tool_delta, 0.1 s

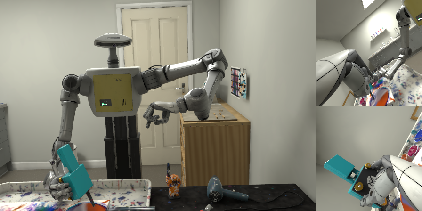R -319 433 910, 89 -35 -29, -28 8 -96, 86, tips 10 1 134, 26 104 137, 7 102 136, -10 103 132. L -51 286 1086, -57 82 0, 82 57 -1, 0, tips 23 -48 86, 19 -52 135, 7 -47 80, -11 -43 71. Base. Camera 1437, -1 18 98, 100 4 0

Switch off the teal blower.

R500501500499500504485t498557490i499478502m499480498r500491501 L500500500t500500500i500500500m500500500r500500501 B500500500
